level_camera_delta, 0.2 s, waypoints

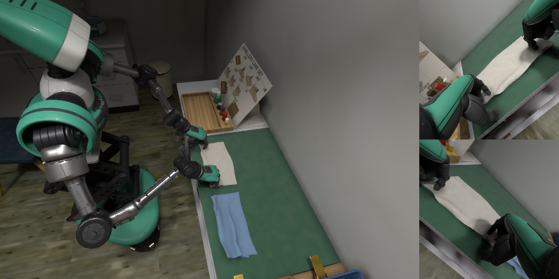R 37 848 485, 2 100 0, 93 -2 36, 24, tips 15 20 124, 15 74 125, 7 43 74, -10 41 66, -21 39 60. L -13 847 667, 3 100 0, -100 3 -8, 24, tips 15 -20 124, 15 -74 126, 7 -43 74, -10 -41 66, -21 -39 60. Base. Camera 863, 4 76 65, 100 -5 0

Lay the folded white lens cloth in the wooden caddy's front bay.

R500504500500500500501t500500500i500500500m500500500l500500499 L500503500500500500499t500500500i500500500m500500500r500500500l500500500 B500500500
